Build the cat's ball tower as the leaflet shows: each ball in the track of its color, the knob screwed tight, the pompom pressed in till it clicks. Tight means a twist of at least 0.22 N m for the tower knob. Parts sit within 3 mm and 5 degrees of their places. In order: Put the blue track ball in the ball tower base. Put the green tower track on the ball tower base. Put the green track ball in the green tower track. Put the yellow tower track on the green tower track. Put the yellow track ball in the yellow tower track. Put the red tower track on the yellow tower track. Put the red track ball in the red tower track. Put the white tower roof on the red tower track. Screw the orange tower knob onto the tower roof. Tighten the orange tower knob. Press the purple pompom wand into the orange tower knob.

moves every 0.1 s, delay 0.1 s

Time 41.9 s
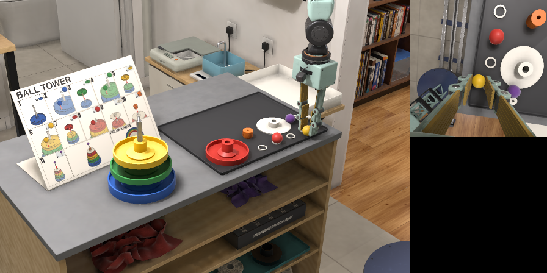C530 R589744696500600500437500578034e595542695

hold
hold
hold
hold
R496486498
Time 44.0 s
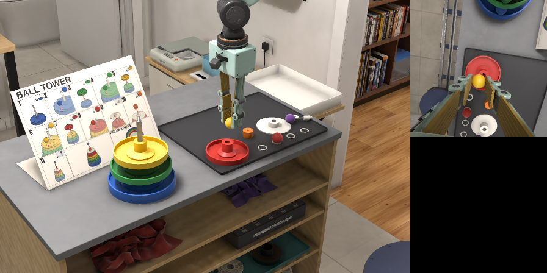C530 R520718658502600501437501578034e595542668

R449490473
R448489473
R449490472
R448490473
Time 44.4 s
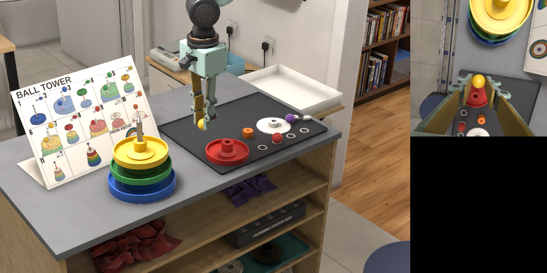C530 R499713647502600501437501578034e588551662

R449491473
R448492473
R451495474
R459502479
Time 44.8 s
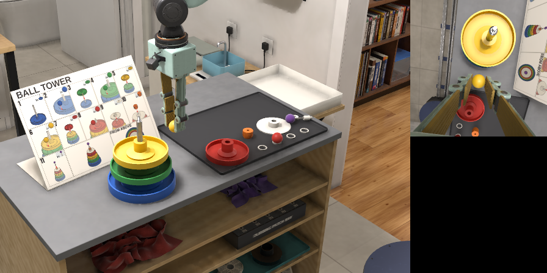C530 R478709636502600501437501578034e579564656

R471510485
R484509492
hold
hold
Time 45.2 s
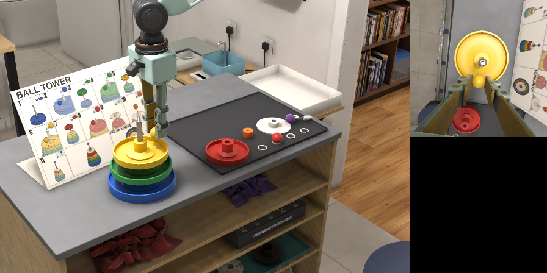C530 R468711630501600500437500578034e572577652

hold
hold
R500501500
hold
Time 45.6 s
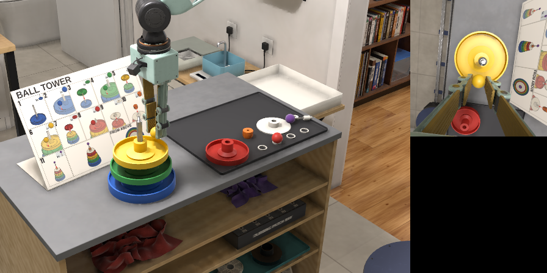C530 R468711630500600500437500578034e573575653

R500502500
R500501500
hold
hold
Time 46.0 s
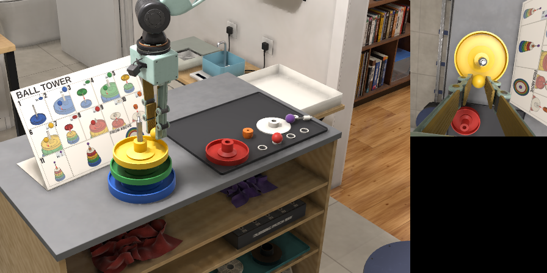C530 R468711630500600500437500578034e572576653

R500507500
R500514500
R499519500
R499516500500500500514
R499509500
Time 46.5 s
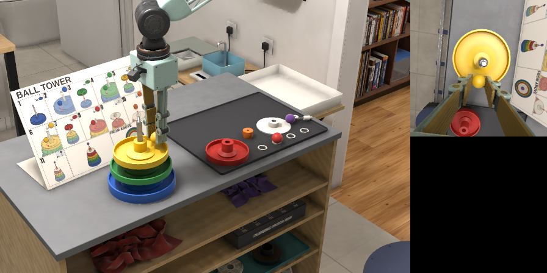C530 R468716630501600500437500578034e571578652

hold
hold
hold
hold
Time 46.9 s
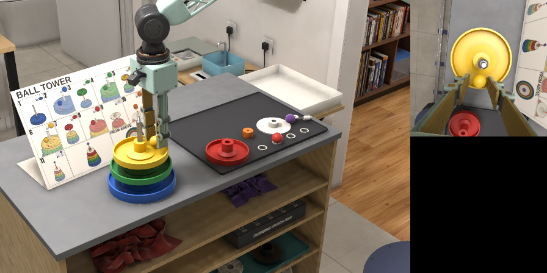C530 R468718630500600500437500578048e570580652

hold
hold
hold
hold
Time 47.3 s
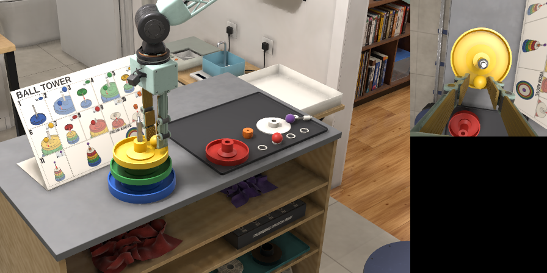C530 R468718630500600500437500578048e570579652

R501499500
hold
hold
hold
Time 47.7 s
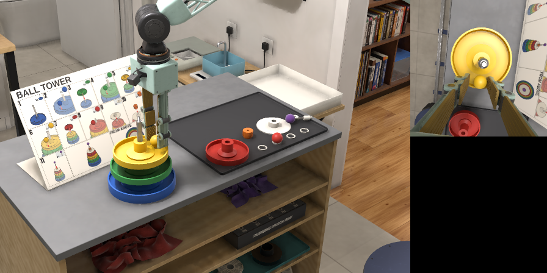C530 R468718630500600500437500578048e570579652

R506489504500500500508
R514480509
R528483518
R539498525
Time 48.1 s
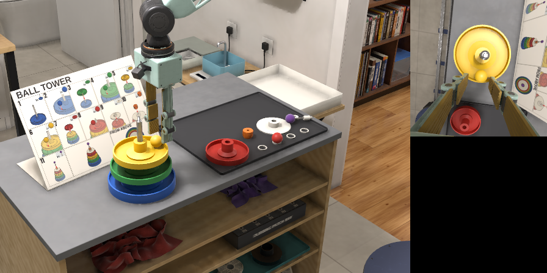C530 R472713633500600500437500578056e573574653

R545511528
R546513529
R546516529
R545516528
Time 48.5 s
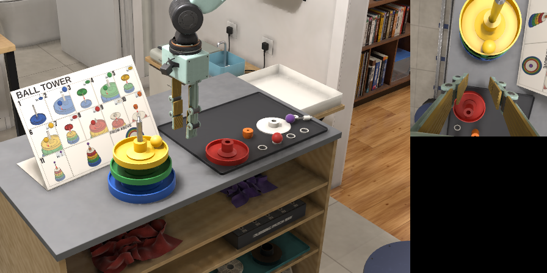C530 R490717644498600499437499578056e581560659

R545516528
R545517528
R545519528
R542520526
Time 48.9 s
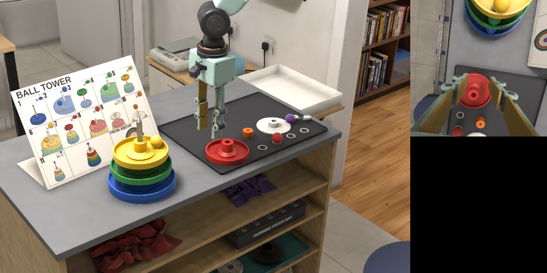C530 R509724656498600499437500578056e587552666

R532521521
R520520513
R509513506
R503505502
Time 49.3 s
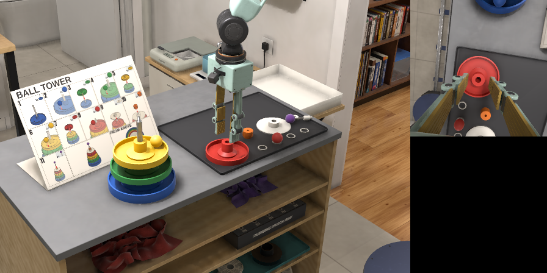C530 R521733664499600499437500578056e588550670

hold
hold
R500511500
R500520500
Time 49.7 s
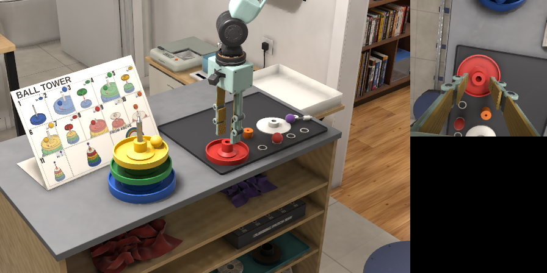C530 R521733664500600500437500578056e587551670

R500525499
R500520499
R500512500
hold
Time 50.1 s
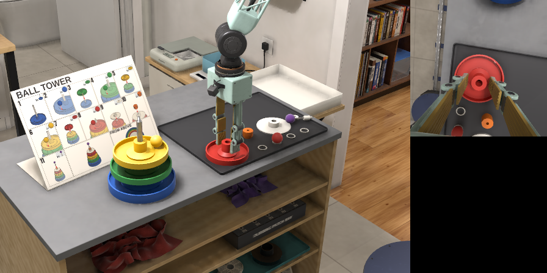C530 R521742664501600500437500578056e582557670

hold
R500499500500500501460
R500500500500500500460
R500500500500500500460
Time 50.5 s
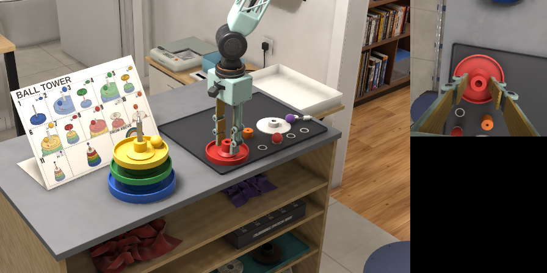C530 R521743664500600500437500578055e582557670

R500500500500500500460
R500500500500500500462
hold
hold
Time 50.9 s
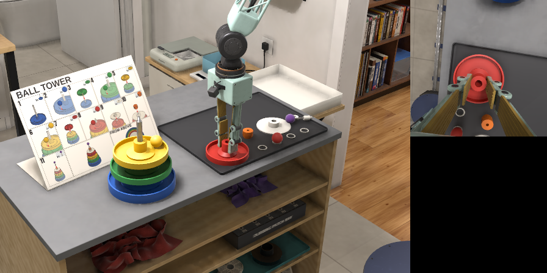C530 R521743664500600500437500578037e582557670

hold
R498487499
R495472496
R488458492
R481456487
R475457483
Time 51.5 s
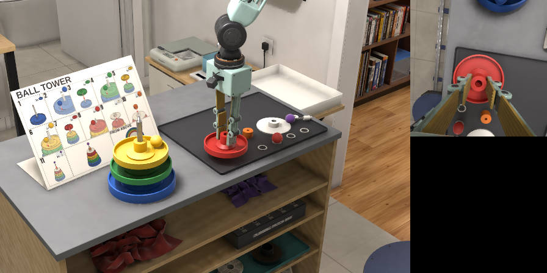C530 R519733662499600500437500578037e587551669

R471459480
R468461479
R466462479
R466463478
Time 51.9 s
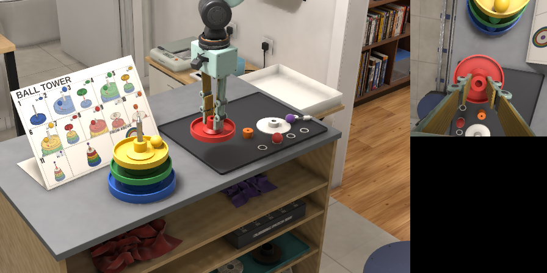C530 R507715655501600500437500578037e590548666

R466463477
R466463477
R466463478
R465465477
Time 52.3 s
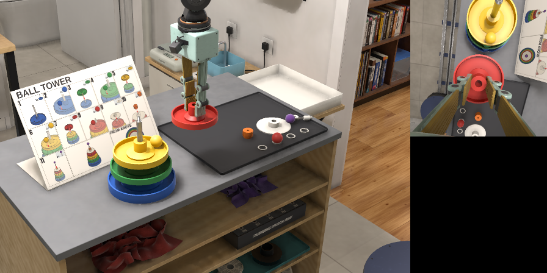C530 R494699645501600501437500578037e590549662

R463469476
R459476473
R457483472
R455493470
